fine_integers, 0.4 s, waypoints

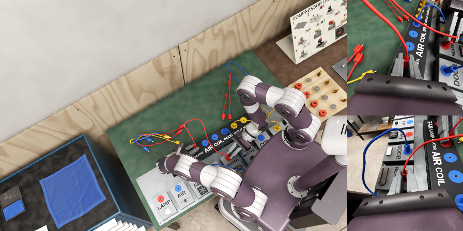R 260 10 64, 14 81 -57, 98 -18 0, 15. L 423 90 60, -14 -81 -57, -99 17 0, 15. Base. Camera 85 397 1554, 33 -23 -91, -76 -64 -12
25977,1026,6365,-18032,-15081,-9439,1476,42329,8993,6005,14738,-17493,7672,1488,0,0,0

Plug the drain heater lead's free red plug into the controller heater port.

26027,953,6409,-18080,-15120,-9470,0,42301,9018,5530,14730,-17481,7615,22,-3,-16,-2
